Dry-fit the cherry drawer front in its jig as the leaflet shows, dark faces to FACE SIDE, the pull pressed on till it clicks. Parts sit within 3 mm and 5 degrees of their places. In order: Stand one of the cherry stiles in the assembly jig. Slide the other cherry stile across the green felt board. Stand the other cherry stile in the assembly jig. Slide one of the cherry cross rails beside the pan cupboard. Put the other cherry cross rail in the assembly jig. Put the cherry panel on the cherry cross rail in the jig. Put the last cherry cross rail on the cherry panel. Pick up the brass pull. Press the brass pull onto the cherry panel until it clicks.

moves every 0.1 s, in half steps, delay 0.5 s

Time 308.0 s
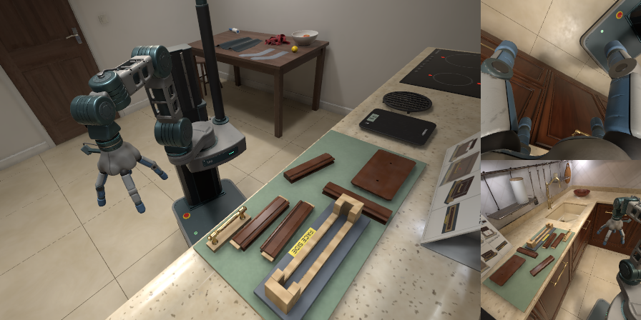C539 R407628383500600500586500551160t500407658i593500658m500593658r407500658e423559453

hold
R500496500
R500484500e500484500
R500466500e500466500
R500452500e500456500
R500448500e500456500
R500450500e500456500
R500454500e500456500
R500456500e500456500
R500458500e500456500
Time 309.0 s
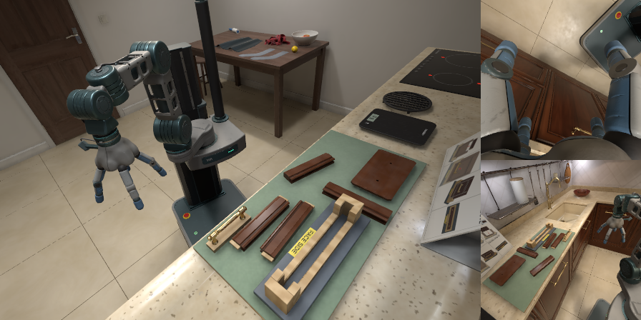C539 R407623383500600500586500551160t500407658i593500658m500593658r407500658e423556453

R500458500e500456500
R500460500e500456500
R500470500e500458500
R500486500e500474500
hold
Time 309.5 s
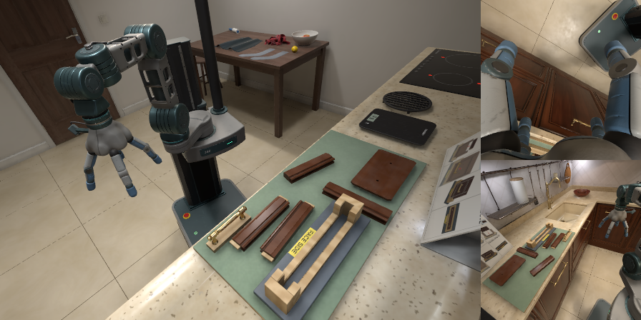C539 R407610383500600500586500551160t500407658i593500658m500593658r407500658e423545453

hold
hold
hold
hold
R500484500
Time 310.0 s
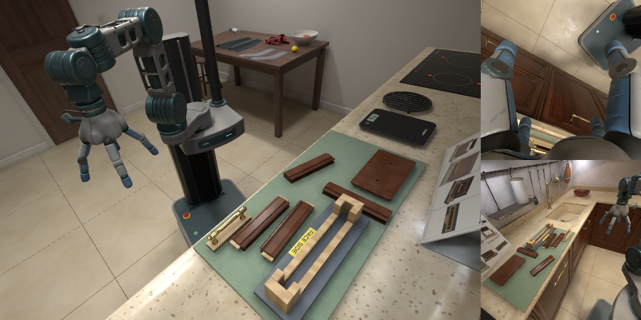C539 R407603383500600500586500551160t500407658i593500658m500593658r407500658e423534453

R500466500
R500446502
R500438500
R500444500
R500458500
R500476500
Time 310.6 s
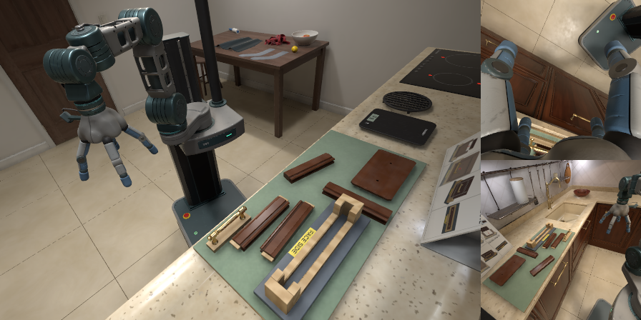C539 R407601383500600500586500551160t500407658i593500658m500593658r407500658e423534453

hold
hold
hold
B504500500
B516500500
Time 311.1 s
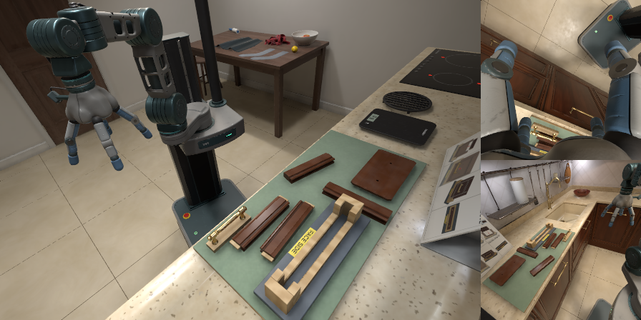C539 R407588383500600499586500551160t500407658i593500658m500593658r407500658e423534453

B532500500
B545500501
B550500501
B549500501
B541500500
B528500500
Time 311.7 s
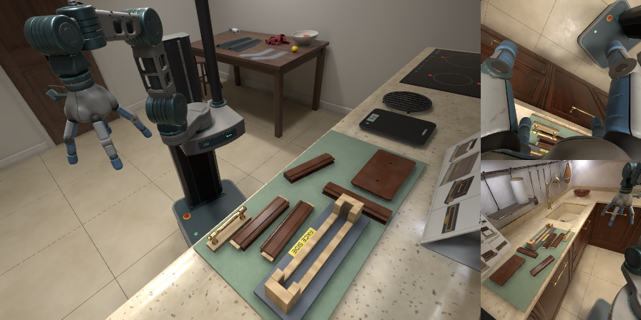C539 R408587381500600499586500551160t500407658i593500658m500593658r407500658e424534450

hold
hold
B500500500
R504500497
R511502492
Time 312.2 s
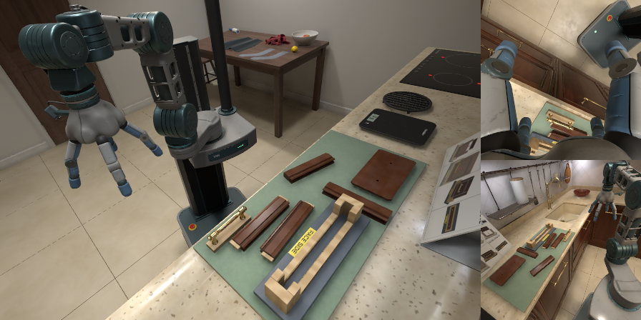C539 R421588359500600500586500551160t500407658i593500658m500593658r407500658e437534429

R517502494500498500500
R529502490500494500500e517500492
R546504484500492500500e529500488
R560504482500492500500e535500487
R572506482500490500500e539500487
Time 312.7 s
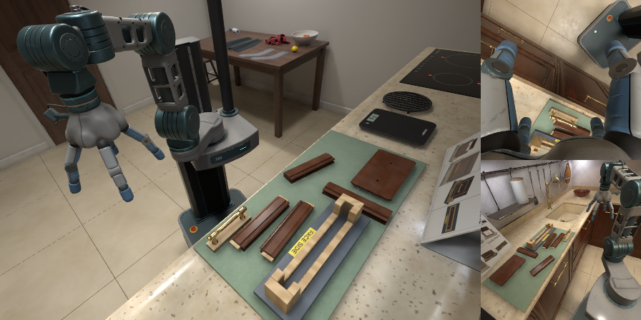C539 R423588356500600500586500551160t500407658i593500658m500593658r407500658e439534426

R582508481500488500500e546500486
R596510481500486500500e553500487
R607510485500484500500e559500490
R616510490500484500500e566502495
R625510499500482500500e571502500
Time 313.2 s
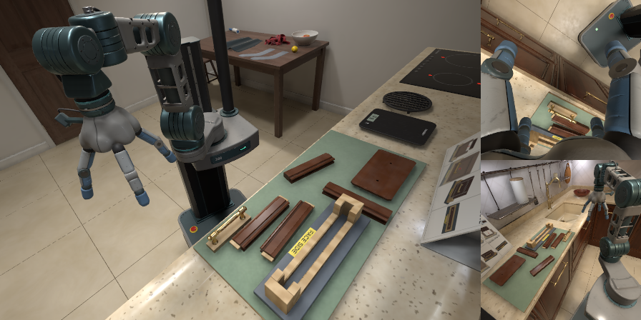C539 R434589353500600500583500556160t500407658i593500658m500593658r407500658e446534423

R632512506500482500500e574502506
R635512516500480500500e575500514
R637512528500480500500e576500522
R638512537500480500500e577502530
R636514548500480500500e574502536
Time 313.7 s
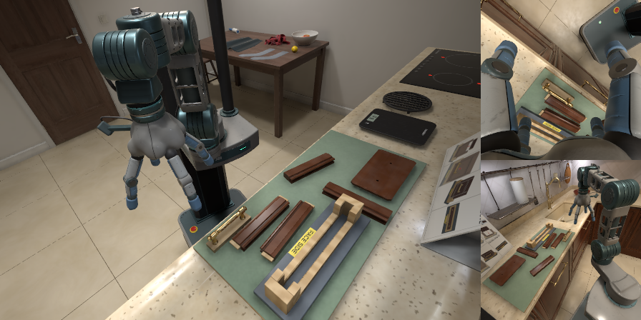C539 R457591349500600500576500565160t500407658i593500658m500593658r407500658e458535420

R631514557500478500500e569502543
R624514566500480498500e563502548
R617512573500480498500e558502553
R608512578500480500500e552502555
R598514579500480500500e546502556
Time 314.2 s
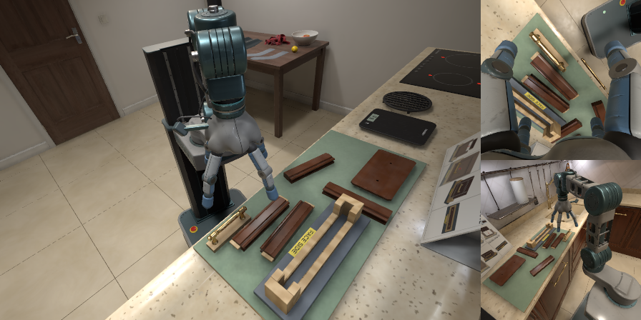C539 R493594354500600500563500578160t500407658i593500658m500593658r407500658e478535424

R586514581500482500500e538502557
R576510580500484500500e530502556
R565510576500486500500e525502553
R554510569500488500500e521502548
R543508565500488500500e514502542
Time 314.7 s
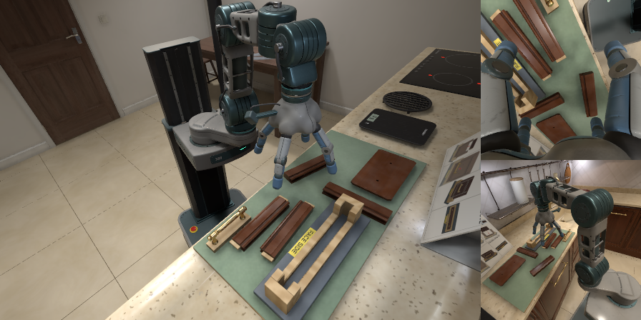C539 R527598374500600500546500589160t500407658i593500658m500593658r407500658e497536439

R536506556500490500500e509502537
R527506547500492500500e508502531
R519506536500494500500e505502524
R513504524500494500500e502502516
R508502513
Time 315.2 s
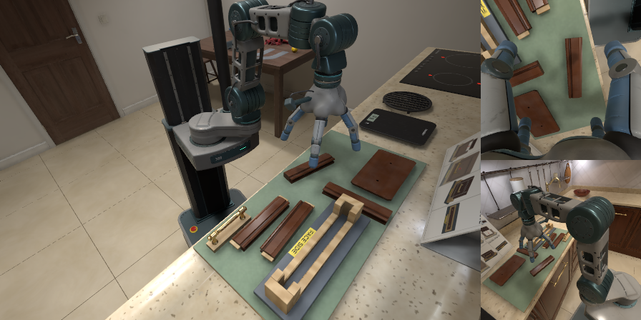C539 R544601392500600500535500594160t500407658i593500658m500593658r407500658e502536450

R503500504
hold
hold
R500502500t500501500i499500500m500499500r501500500
R500512500t500512500i488500500m500488500r512500500
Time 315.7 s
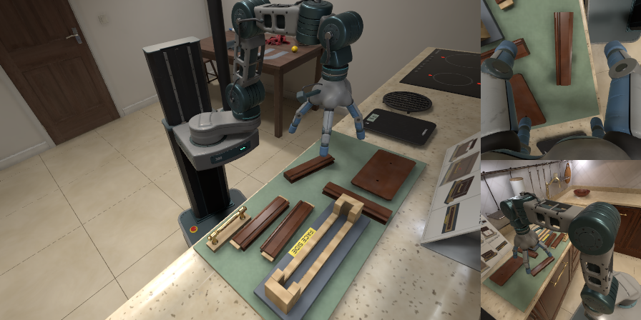C539 R551603403500600500528500596160t500407658i593500658m500593658r407500658e504536458

R498526500
R496544503t500511499i489500499m500489499r511500499
R496556503t500511499i490500499m500490499r510500499
R498560502t500512500i489500500m500489500r511500500
R498558502t500513500i488500500m500488500r512500500
R498542502t500513500i488500500m500488500r512500500
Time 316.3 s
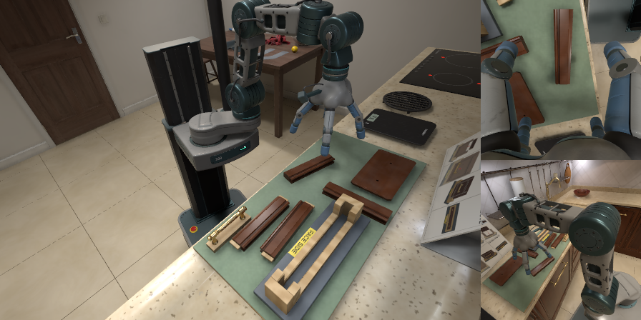C539 R551604403500600500528500596160t500410658i590500658m500590658r410500658e504537458

R498526502t500512500i488500500m500488500r512500500
Rt500512500i488500500m500488500r512500500
Rt500512500i488500500m500488500r512500500
Rt500505500i488500500m500488500r512500500
Rt500505500i495500500m500495500r505500500
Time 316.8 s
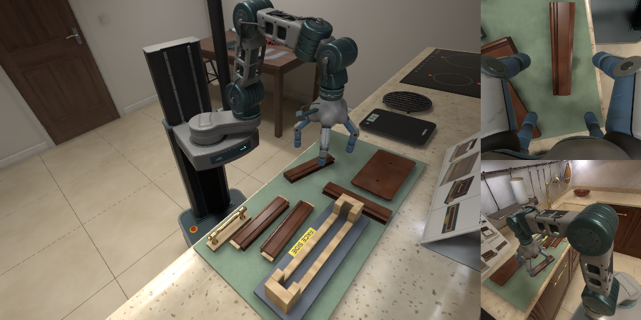C539 R551618404500600500528500596122t500431657i572500658m500572658r428500658e505537457

Rt500503500i495500500m500495500r505500500
Rt500504499i495500499m500495499r505500499
R500506500t500513497i480500496m500480496r520500496
R500514500t500504499i494500499m500494499r506500499
R498526498500498500500t500497501i503500501m500503501r497500501
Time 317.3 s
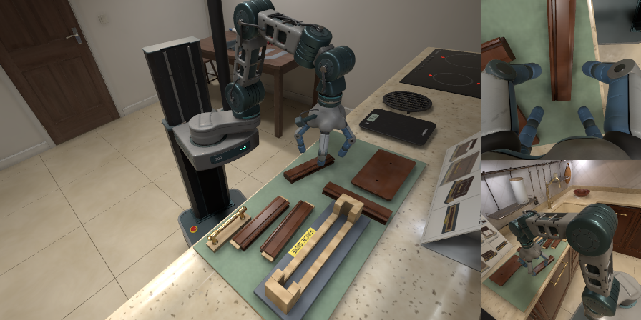C539 R551621404500600500528500596087t500448657i554500658m500554658r446500658e506537457

R498534498
R498536500
R500532500
R500524500
R500516500
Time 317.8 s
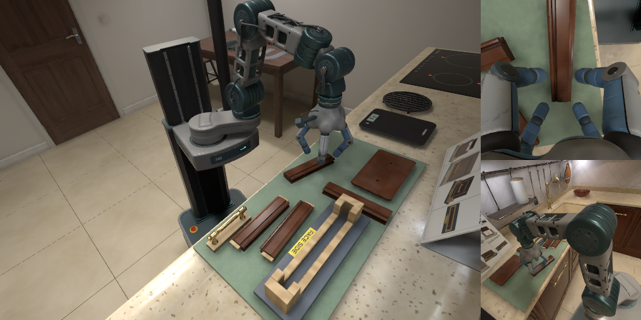C539 R551623404500600500527500596064t500458656i541500656m500541656r459500656e506537457

hold
hold
hold
Rt500505500i495500500m500495500r505500500
hold
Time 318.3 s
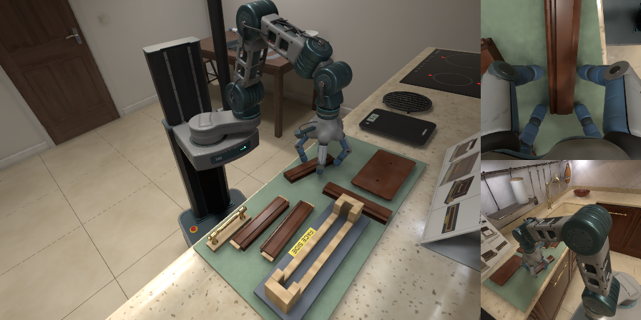C539 R551630404500600500527500596078t500452657i548500658m500548658r452500658e507538455

Rt500505500i495500500m500495500r505500500
Rt500505500i495500500m500495500r505500500
Rt500505500i495500500m500495500r505500500
Rt500505500i495500500m500495500r505500500
Rt500505500i495500500m500495500r505500500
Rt500499500i499500500m500498500r502500500
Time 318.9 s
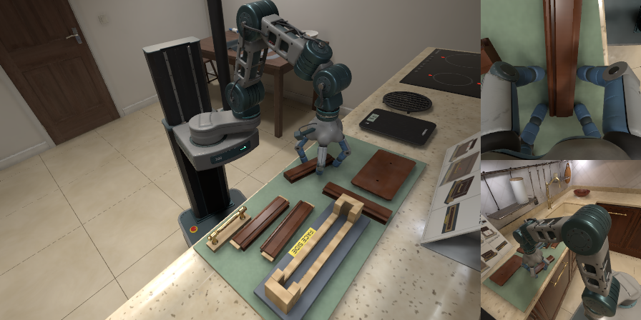C539 R550631404500600500527500596070t500456657i545500658m500545658r455500658e508538455

Rt500502499i494500498m500495498r506500498
Rt500506498i488500497m500489497r511500497
Rt500510497i485500495m500486495r514500495
hold
R500496500m500487496
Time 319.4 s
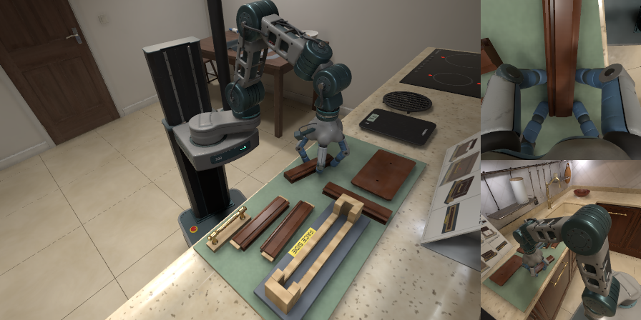C539 R550631404500600500527500596059t500462657i540500658m500539658r460500658e508538455

R500488500
R499476494497504496500
R498462484495510493500
R498448468490520485500
R499440450484530474500
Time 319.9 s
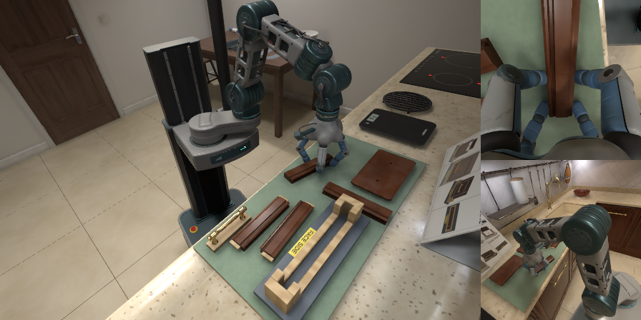C539 R550631404500600500527500596055t500463657i538500657m500537657r463500657e508538455

R499438434479540465500
R497438420478548457500
R498440413477550449500
R498440411480550444500
R498440411484548442500
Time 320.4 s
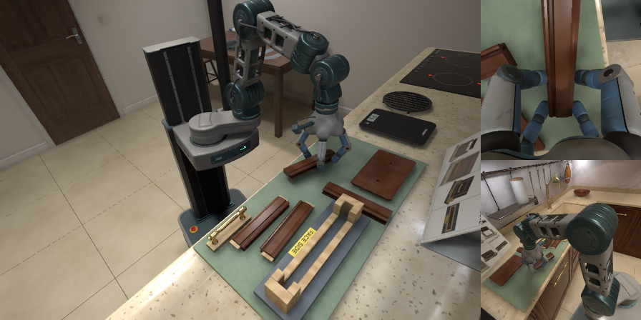C539 R551624401505600496534502594055t500463657i538500657m500537657r463500657e504537457

R500442409488544439500
R500444409489540435500
R500442409493536432500
R500446411495532432500
R502454415497528434500
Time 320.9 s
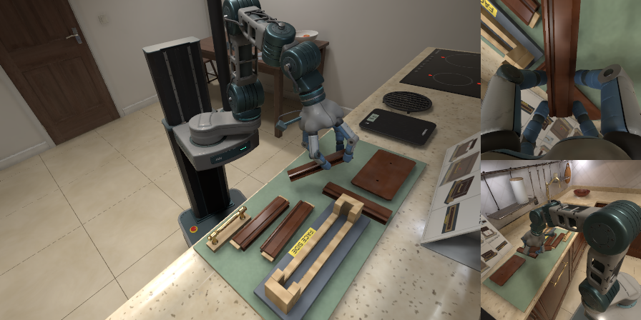C539 R551606377540585466572494569055t500463657i538500657m500537657r463500657e495535462

R506466426498522442500
R510480442500514456500
R513494460498508472500e504514457
R513504476498504486500
R509508493
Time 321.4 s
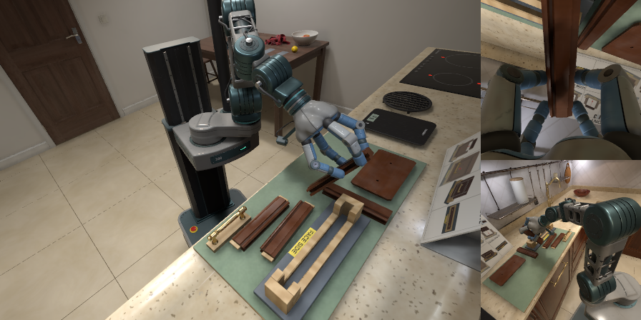C539 R552592356563555445578457546055t500463657i538500657m500537657r463500657e494535455

hold
R500502498500500500500
hold
hold
R502506500
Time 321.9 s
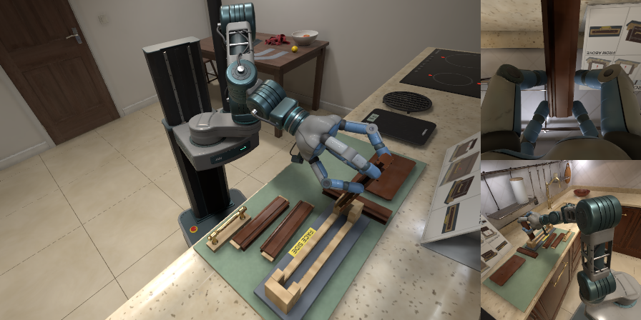C539 R555587342570531436564432537055t500463657i538500657m500537657r463500657e494537443

R502512500498500498500
R499514504493500493500
R493514509488500486500
R486510516481500480500
R479508521479500477500
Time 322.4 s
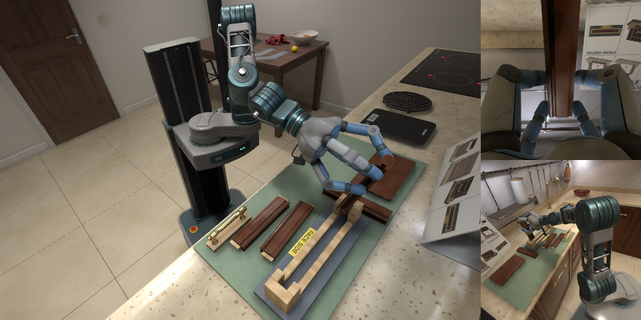C539 R555587341570531436564432537055t500463657i538500657m500537657r463500657e494537443

R477508521479500477500
R480512519481500480500
R487518512488500486500
R493524507493500491500
R499530504
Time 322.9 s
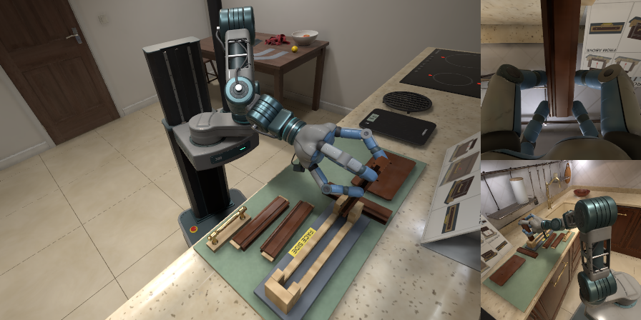C539 R554590343572519434558431543055t500464656i537500657m500537657r463500657e493539439

R503532504
R505530503
R503526504
R502520502
R504514501
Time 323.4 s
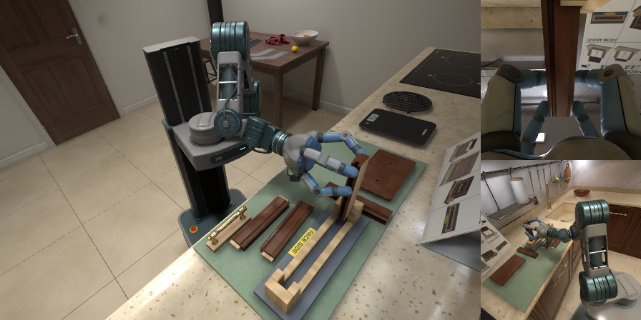C539 R549593347573500432548429552055t500464656i537500657m500537657r463500657e489545428

R502508502
hold
hold
R500500500500500500500
hold
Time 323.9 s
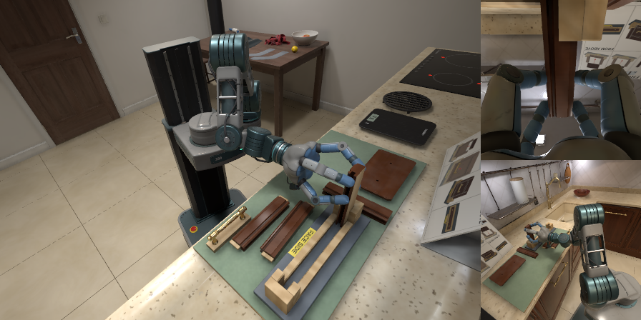C539 R549600348573500432548430552055t500464656i537500657m500537657r463500657e487550423

hold
hold
R500500500
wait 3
Rt500506498r511500497
Rt500503499i494500498m500494498r505500498
Rt500499500i501500500m500501500r499500500
Rt500498500i502500500m500503500r498500500
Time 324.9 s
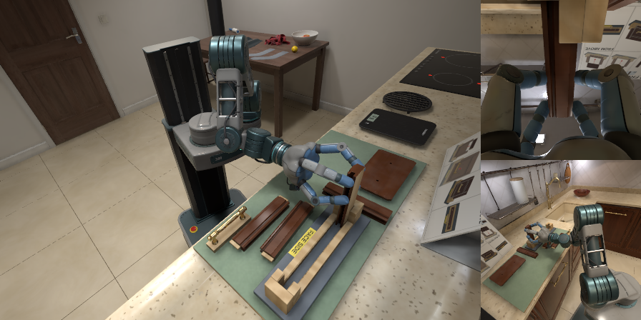C539 R549601348573499432548430553056t500463656i538500657m500538657r462500657e487551422

Rt500496500i504500500m500504500r496500500
Rt500490500i509500500m500510500r491500500
Rt500489500i511500500m500510500r489500500
Rt500493500i507500500m500506500r493500500
Rt500498500i502500500
Rt500500501r500500501
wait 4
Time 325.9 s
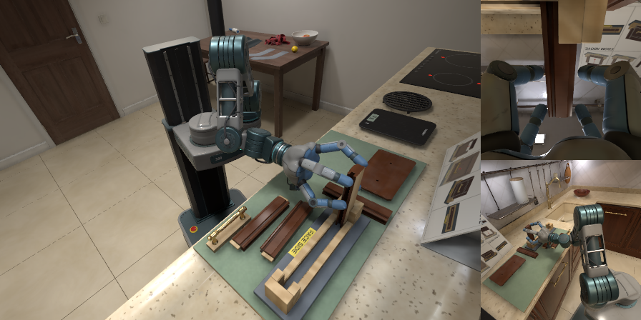C539 R549601348573499432548430553078t500451657i549500657m500548657r452500657e487551422

R497502505
R493504511
R484502518502498500500e489504522
R477498523e485502534
R472498530510500497500e486490542
R474500532522502495500
R482504529537504491500
R489506526552504485500
R497510523566508481500e524450569
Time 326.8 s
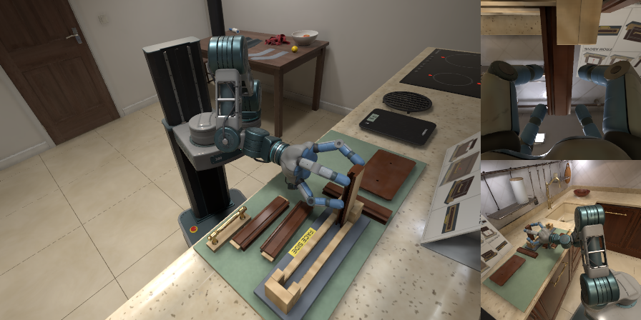C539 R547601350574499432547429552078t500451658i548500657m500548657r452500658e486551424

R502512518576514479500e532456582
R505510520578520479500
R504510518578524481500
R502512516578528481500
R504510518576534483500
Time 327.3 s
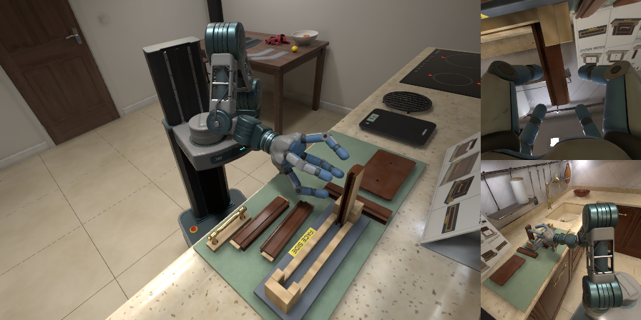C539 R542602358573511432542415532078t500451658i548500657m500548657r452500658e485544436

R507512519572540484500
R507512519571542486500
R506512517569546488500
R506512515567550491500
R507512519564556493500
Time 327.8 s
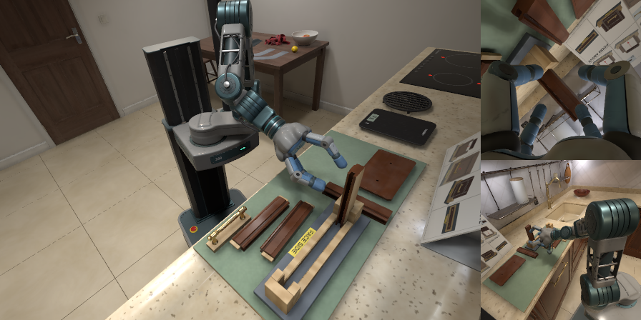C539 R543606363565546440521413456078t500451658i548500657m500548657r452500658e493535457

R506512517560558496500
R506512517556562498500
R506514515555564501500
R508514517551566503500
R506516517547568506500
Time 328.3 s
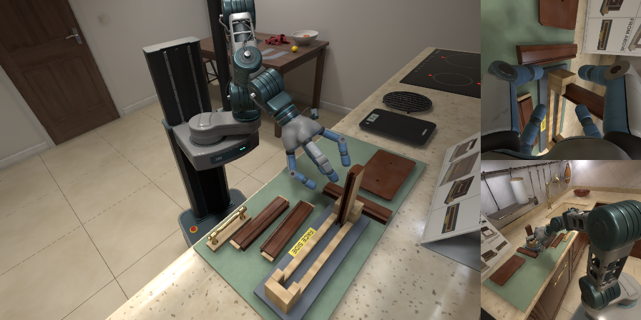C539 R544610369550573454484456412078t500451658i548500657m500548657r452500658e495535461

R506516517544570510500
R508514517540572513500
R508516517536570515500
R506518515530566516500
R504520512523554517500
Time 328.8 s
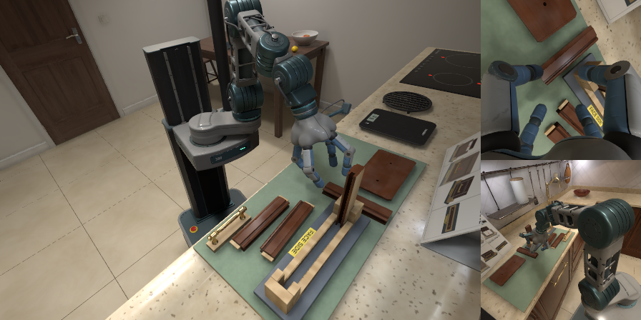C539 R545614373530591471438495421078t500451658i548500657m500548657r452500658e498536455

R503520510516542514500
R503518506511524509500
R500514502505512503500
hold
R500502502500500500500
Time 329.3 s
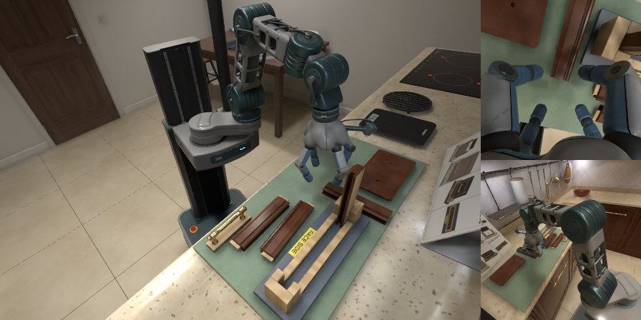C539 R546618378508599493404506474078t500451658i548500657m500548657r452500658e506539444

R500500500
hold
hold
R498512500
R496524499
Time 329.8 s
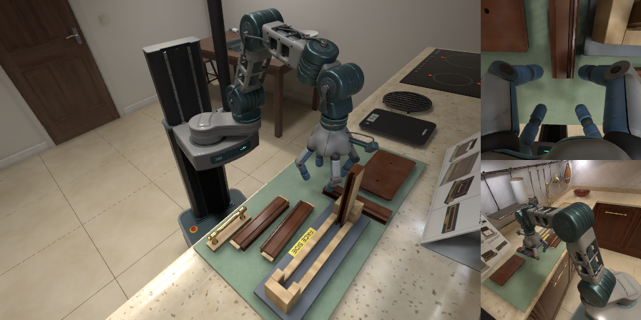C539 R547622380500600500400500496078t500451658i548500657m500548657r452500658e510542439

R496532499500502500500
R498532500e506510501
R500526500
R500520500
R500512500
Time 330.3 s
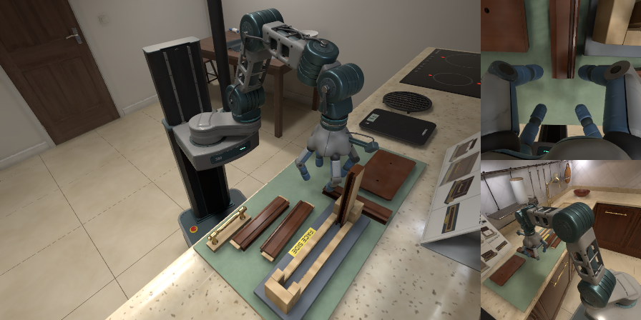C539 R547623380500600500400500495078t500451658i548500657m500548657r452500658e510542439

hold
hold
hold
hold
Rt500512500i489500501m500488500r512500500
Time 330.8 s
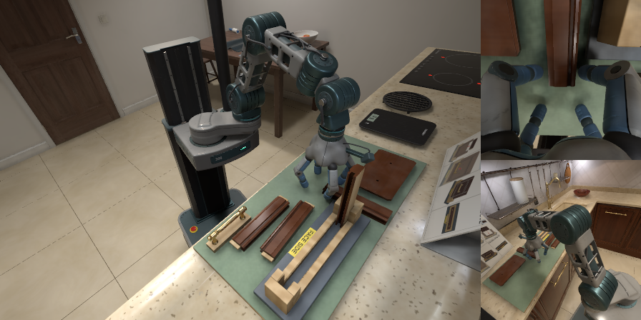C539 R546631380500600501400500496078t500451658i548500657m500548657r452500658e511544438

hold
Rt500512500i488500500m500488500r512500500
Rt500503499i496500499m500496499r505500499
Rt500505498i491500497m500493498r508500497
Rt500508497i486500495m500489496r512500495
R496500503t500509497i485500495m500489496r511500495
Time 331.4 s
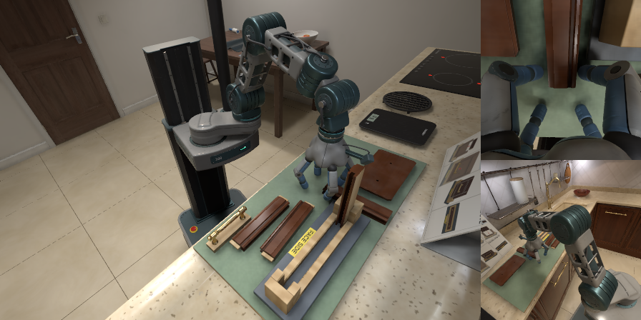C539 R546631380500600500400500496074t500454658i546500657m500546657r454500658e511544438

R491500507t500511497i484500495m500490497r510500497
R480498517
R469498526m500497499
R462498533498500500500r501500500
R462500535
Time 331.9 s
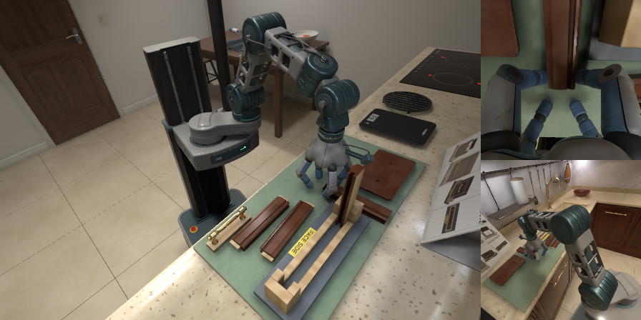C539 R546631380500600500400500496050t500463657i538500657m500532656r469500655e511544438

R466500531
R477500521
R486500512
hold
hold
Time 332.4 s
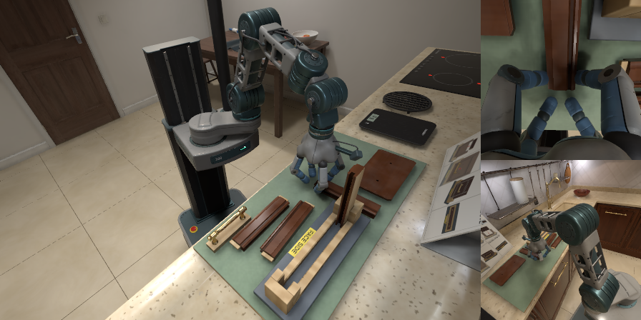C539 R540631385500600500400500496039t500464657i537500657m500522652r479500652e507541444

hold
Rt500507498i488500497
Rt500502499i496500499
Rt500499500i501500500m500501500r499500500
Rt500497500i503500500m500503500r497500500
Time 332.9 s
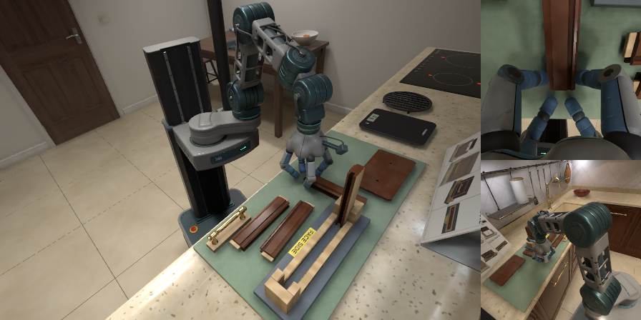C539 R535631390500600499400500496039t500464657i537500657m500522652r479500652e504539450

Rt500495500i504500500m500506501r494500501
Rt500487500i512500499m500519503r479500503
Rt500488500i513500500m500520504r478500504
Rt500495500i507500500m500518503r481500503
Ri500500501m500510502r490500502
Ri497500500m500506501r495500501
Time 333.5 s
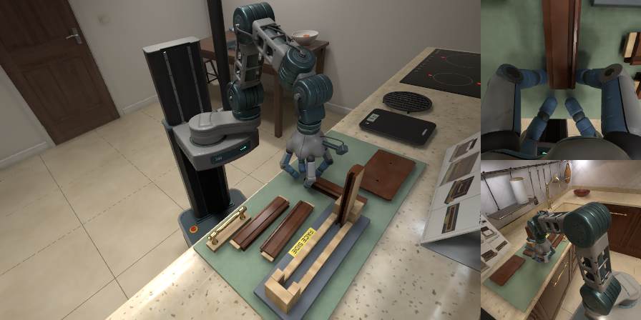C539 R535631390500600500400500496042t500462657i540500657m500523652r478500652e505539449

Rm500503501r497500501
hold
hold
R500494500
R500486500
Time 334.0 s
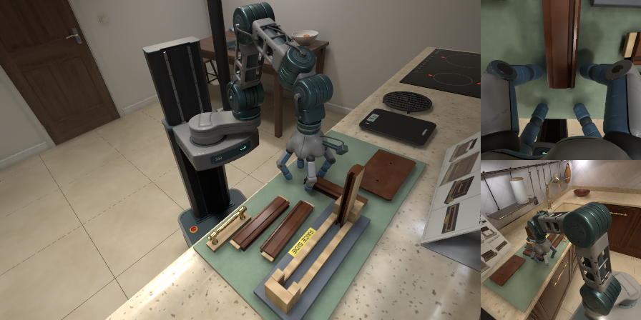C539 R535631390500600500400500496076t500451657i550500658m500546657r454500657e504539449

R504476497
R509470493500500498500
R520468481
R530472472
R538482467502500500500
R538488465
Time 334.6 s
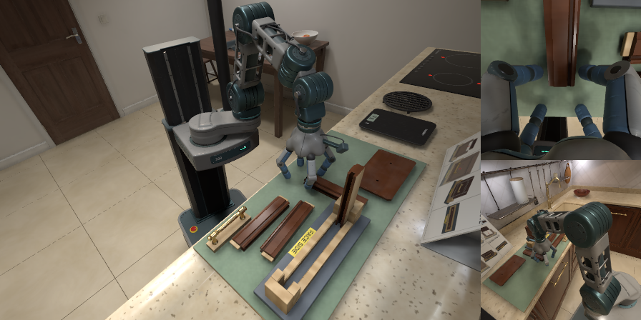C539 R535629390500600500400500496077t500451657i549500657m500548657r452500657e504539450

R530494472
R521496479
R511498490
hold
hold
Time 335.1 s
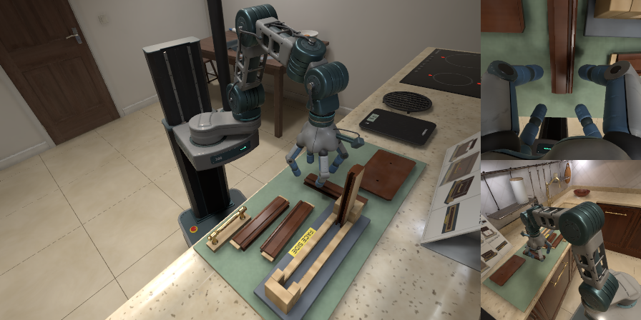C539 R542622384500600500400500496077t500451657i549500657m500548657r452500657e506540445

R500506500
R500514500
R500524500500500502500
R500530500
R500532500
